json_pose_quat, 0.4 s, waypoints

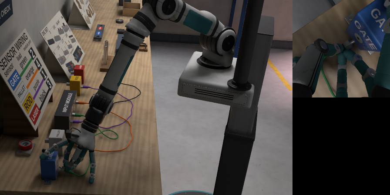R 458 551 35, 26 53 -81, 39 -82 -41, 6, tips 0 -8 143, 97 -34 140, 6 12 146, -6 12 146, -88 -33 145. Base. Camera -67 1552 902, 23 -86 -46, -96 -29 7
{"arm": {"position": [0.458, 0.551, 0.035], "rotation": [0.249, -0.938, -0.160, -0.182], "gripper": 0.006, "thumb": [0.000, -0.008, 0.143], "index": [0.097, -0.034, 0.140], "middle": [0.006, 0.012, 0.146], "ring": [-0.006, 0.012, 0.146], "little": [-0.088, -0.033, 0.145]}, "base": [0.000, 0.000, 0.000]}

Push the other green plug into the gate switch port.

{"arm": {"position": [0.470, 0.554, 0.028], "rotation": [0.239, -0.939, -0.159, -0.189], "gripper": 0.008, "thumb": [0.000, 0.013, 0.128], "index": [0.092, -0.030, 0.143], "middle": [-0.007, -0.009, 0.129], "ring": [0.007, -0.008, 0.130], "little": [-0.089, -0.029, 0.146]}}
